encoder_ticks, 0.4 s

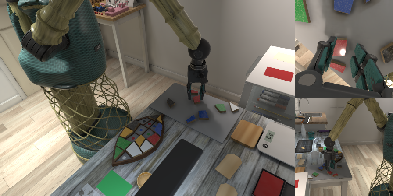R joints 135 -11 4 98 9 -37 78, 768 -90 59, 0 0 -100, -96 -27 0, 42. Torso joints 531. Camera 868 -811 668, -34 68 -65, 93 36 -10
3587,1917,2093,3165,2145,1633,2941,42,531

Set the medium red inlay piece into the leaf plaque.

3577,1913,2099,3155,2149,1638,2942,42,531
